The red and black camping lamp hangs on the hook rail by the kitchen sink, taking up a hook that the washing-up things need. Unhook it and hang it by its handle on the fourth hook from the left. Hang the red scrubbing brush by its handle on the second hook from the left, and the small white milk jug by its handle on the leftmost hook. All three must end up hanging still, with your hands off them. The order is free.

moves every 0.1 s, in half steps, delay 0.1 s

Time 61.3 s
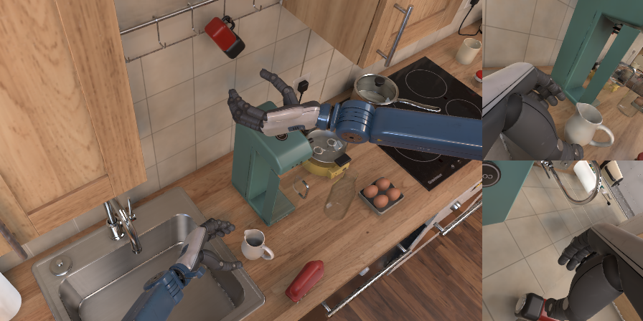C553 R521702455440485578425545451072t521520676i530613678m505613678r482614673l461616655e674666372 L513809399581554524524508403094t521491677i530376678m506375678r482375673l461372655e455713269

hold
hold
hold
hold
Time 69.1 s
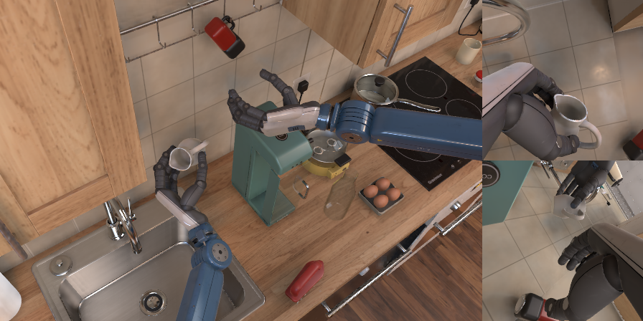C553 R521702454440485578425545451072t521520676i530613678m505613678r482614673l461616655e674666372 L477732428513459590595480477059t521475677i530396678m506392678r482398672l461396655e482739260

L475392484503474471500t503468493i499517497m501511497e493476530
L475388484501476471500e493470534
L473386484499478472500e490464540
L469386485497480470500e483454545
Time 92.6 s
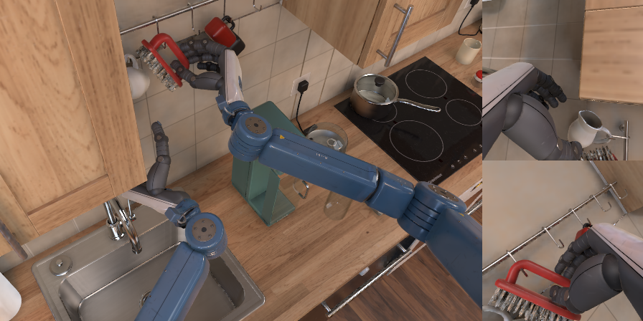C553 R478685460415516551545469584025t522544676i530590678m505590678r482590673l461594655e619709369 L455695408482461590587451497084t521486677i530381678m506381678r482380672l460377655e452724254

R537496464
R548496449502502500500e541512493
R551494439502502502500e545510492
R555498426e553514487
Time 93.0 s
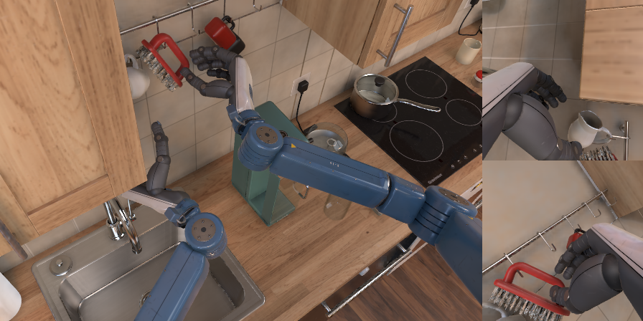C553 R487685450417516553547469583025t522544676i530590678m506589678r482590673l461594655e629711367 L455695408482461590587451496084t521486677i530381678m506381678r482380672l460377655e452724254

R557504416e558516482
R556506412e560516480
R553506416e556514481
R545506430e546512482
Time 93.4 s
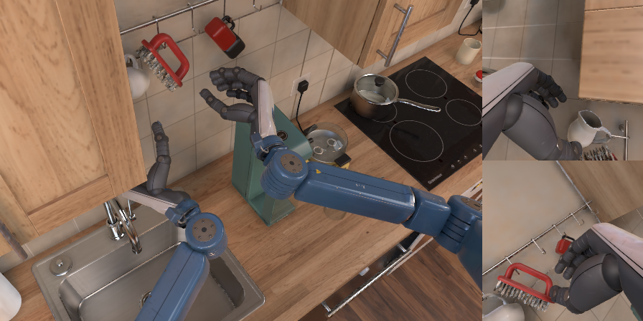C553 R498686435417516553547469583025t522544676i530590678m506589678r482590673l461594655e639714364 L455695408482461590587451496084t521486677i530381678m506381678r482380672l460377655e452724254

R534504446e534508486
R517500467
hold
hold
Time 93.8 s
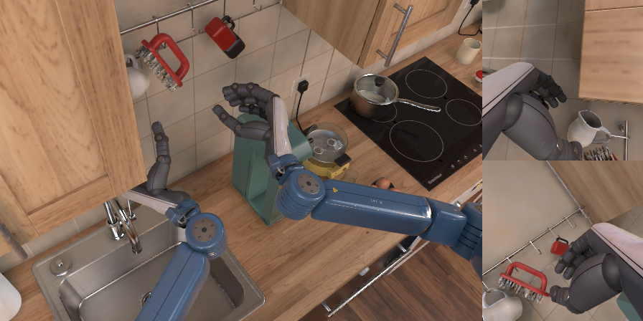C553 R504687426417515553547469583025t522544676i530590678m506589678r482590673l461594655e647716361 L455695408482461590587451496084t521486677i530381678m506381678r482380672l460377655e452724254

R497498496
hold
hold
R501496494
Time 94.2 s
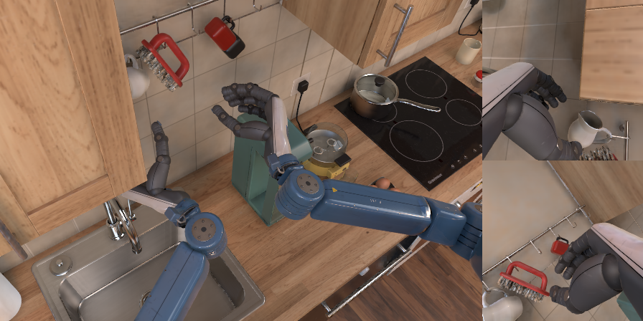C553 R504687426416515553547469583025t522544676i530590678m506589678r482590673l461594655e647716361 L455695408482461590587451496084t521486677i530381678m506381678r482380672l460377655e452724254

R501496494
hold
hold
hold
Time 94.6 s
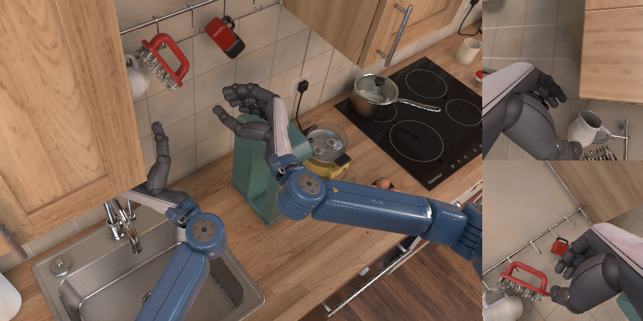C553 R504687426416515553547469583025t522544676i530590678m506589678r482590673l461594655e648716361 L455695408482461590587451497084t521486677i530381678m506381678r482380672l460377655e452724254

hold
hold
hold
hold
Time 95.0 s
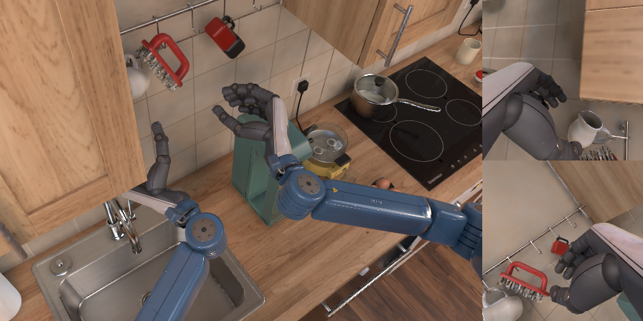C553 R504687426416515553547469583025t522544676i530590678m506589678r482590673l461594655e648716361 L455695408482461590587451497084t521486677i530381678m506381678r482380672l460377655e452724254

hold
hold
hold
hold
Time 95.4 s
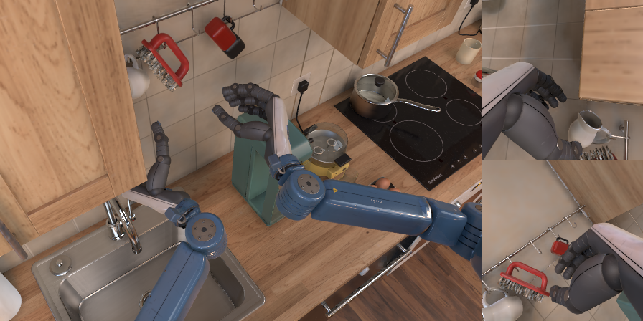C553 R504687426416515553547469583025t522544676i530590678m506589678r482590673l461594655e648716361 L455695408482461590587451497084t521486677i530381678m506381678r482380672l460377655e452724254

done
